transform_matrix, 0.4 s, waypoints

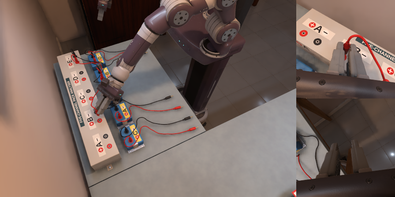R 416 -406 159, 31 -14 -94, -41 -91 0, 25. L 622 206 159, 74 34 -58, 41 -91 -1, 12. Base. Camera 614 655 870, -24 -49 -84, -90 43 0
right matrix: 0.857 -0.407 0.315 0.416 -0.384 -0.913 -0.138 -0.406 0.344 -0.003 -0.939 0.159; gripper: 0.025
left matrix: 0.537 0.407 0.739 0.622 0.230 -0.913 0.337 0.206 0.812 -0.011 -0.584 0.159; gripper: 0.012
base: 0.000 0.000 0.000

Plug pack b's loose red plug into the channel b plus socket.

right matrix: 0.857 -0.408 0.315 0.415 -0.384 -0.913 -0.137 -0.406 0.343 -0.004 -0.939 0.159
left matrix: 0.532 0.405 0.743 0.626 0.229 -0.914 0.335 0.208 0.815 -0.008 -0.579 0.131; gripper: 0.000
